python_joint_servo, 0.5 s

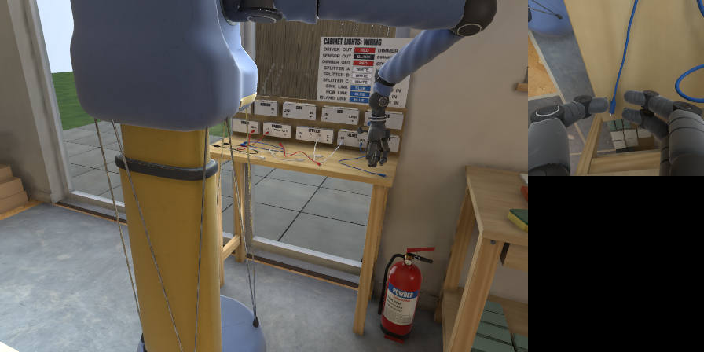R joints 79 80 -111 115 -66 -18 139, 478 -588 890, -4 -10 -99, 96 -29 -1, 20, tips 0 -22 159, 15 21 160, -15 20 160. Torso joints 883. Camera -964 -661 1377, 86 34 -37, 38 -93 1
arm.servo_j([1.379, 1.398, -1.938, 2.004, -1.159, -0.317, 2.434])
arm.gripper.move(0.020)
arm.move_thumb(0.000, -0.022, 0.159)
arm.move_index(0.015, 0.021, 0.160)
arm.move_middle(-0.015, 0.020, 0.160)
torso.move(0.883)

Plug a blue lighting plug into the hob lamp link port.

arm.servo_j([1.348, 1.390, -1.941, 1.976, -1.127, -0.312, 2.513])
